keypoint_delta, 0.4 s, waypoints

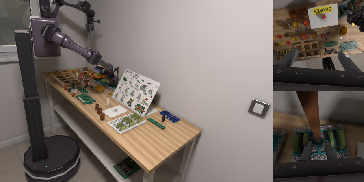R -146 657 1629, 31 79 53, 87 0 -50, 32. L -431 228 1737, 0 100 0, 49 0 -87, 110. Base. Camera 721, 4 40 92, 99 -10 0

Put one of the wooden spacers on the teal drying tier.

R473461427500499500500499499 L500499498500501501500501501 B500500500
